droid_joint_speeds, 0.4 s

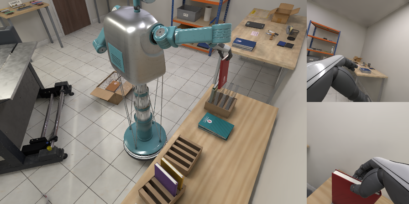R joints -55 118 38 128 43 -91 148, 435 -408 416, 36 -10 -93, 29 -93 21, 11, tips 15 34 124, 24 60 125, 7 60 125. L joints -37 22 12 137 69 -23 15, 336 207 372, 47 -78 -41, -88 -35 -33, 96, tips 15 12 123, 21 -106 124, 4 -106 125. Torso joints 521. Base. Camera -628 -995 1093, 43 57 -70, 79 -62 -2

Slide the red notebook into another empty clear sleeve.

[0.04, -0.11, -0.03, 0.00, -0.04, 0.08, -0.06, 1.00, 0.000, 0.000, 0.000, 0.000, 0.000, 0.000, 0.000, 0.000, 0.000, 0.00, 0.00, 0.00, 0.00, 0.00, 0.00, 0.00, 0.00, 0.000, 0.000, 0.000, 0.000, 0.000, 0.000, 0.000, 0.000, 0.000, 0.000, 0.000, 0.000, 0.000]
